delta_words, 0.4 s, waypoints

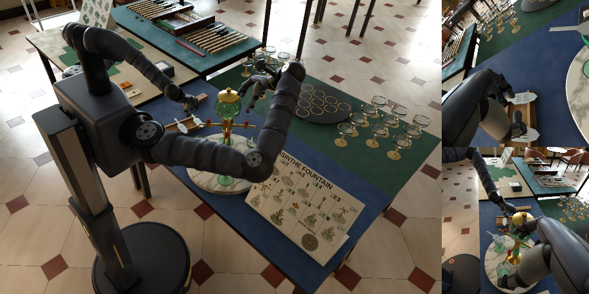R 96 672 922, -49 87 -10, -20 0 98, 80, tips 15 -1 125, 24 94 125, 6 94 125, -10 41 66, -22 39 59. L -129 1051 1323, 6 100 -2, -57 2 -82, 13, tips 17 -27 106, 17 -67 108, 7 -43 74, -9 -40 66, -21 -39 59. Base. Camera 1193, 1 70 72, 100 -2 0

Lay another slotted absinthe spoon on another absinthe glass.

R right 0 open 1t500500500i500500500m500500500r500500500l500500500 L left 3 down 94 away 117 tipaway 2 cw 23 tipleft 3 open 1t500500500i501500500m500500500r500500500l500500500 B500500500
